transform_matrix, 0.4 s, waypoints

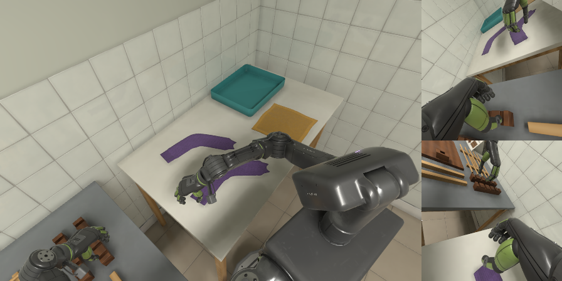R 427 159 913, 1 2 -100, 59 80 2, 41, tips 15 19 124, 21 75 125, 4 75 125, -12 76 122, -27 78 110. L 479 503 916, 0 -2 -100, -62 79 -2, 42, tips 15 -18 124, 21 -75 125, 4 -75 125, -12 -76 122, -27 -78 109. Base. Camera 24 307 1722, 55 -37 -75, -61 -79 -6
right matrix: -0.804 0.595 0.006 0.427 0.595 0.804 0.018 0.159 0.006 0.018 -1.000 0.913; gripper: 0.041; thumb: 0.015 0.019 0.124; index: 0.021 0.075 0.125; middle: 0.004 0.075 0.125; ring: -0.012 0.076 0.122; little: -0.027 0.078 0.110
left matrix: -0.788 -0.616 0.005 0.479 -0.616 0.788 -0.020 0.503 0.008 -0.019 -1.000 0.916; gripper: 0.042; thumb: 0.015 -0.018 0.124; index: 0.021 -0.075 0.125; middle: 0.004 -0.075 0.125; ring: -0.012 -0.076 0.122; little: -0.027 -0.078 0.109
base: 0.000 0.000 0.000

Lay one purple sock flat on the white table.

right matrix: -0.804 0.595 0.008 0.425 0.595 0.804 0.017 0.159 0.003 0.018 -1.000 0.914
left matrix: -0.788 -0.616 0.006 0.477 -0.616 0.788 -0.021 0.504 0.008 -0.021 -1.000 0.916; middle: 0.004 -0.075 0.126; ring: -0.012 -0.075 0.122
base: 0.030 -0.031 -0.049
